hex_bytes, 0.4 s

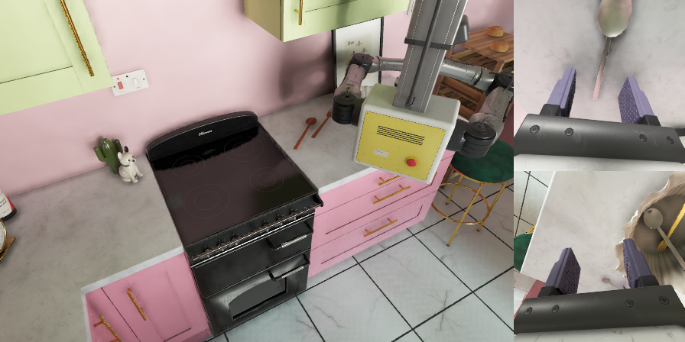R 668 870 1363, -3 100 -9, -95 0 32, 57. L 750 1028 1658, 0 100 0, -98 0 -22, 56. Base. Camera 1055, -3 69 73, 100 5 0

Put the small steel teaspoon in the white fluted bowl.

8008008008008008006547FB7FC8407E880F802A50800800800
